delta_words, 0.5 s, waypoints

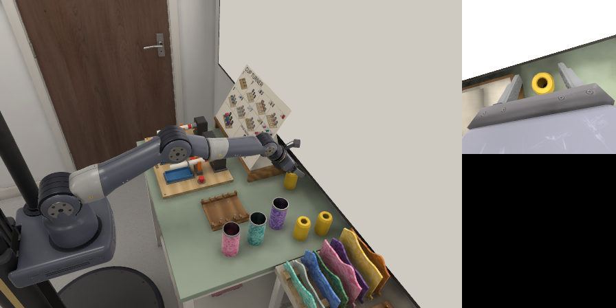R 302 869 955, 66 71 26, 37 0 -93, 78. Base. Camera 977, 3 65 76, 100 -5 0

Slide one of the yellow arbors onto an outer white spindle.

R down 58 tipaway 0 B500500500
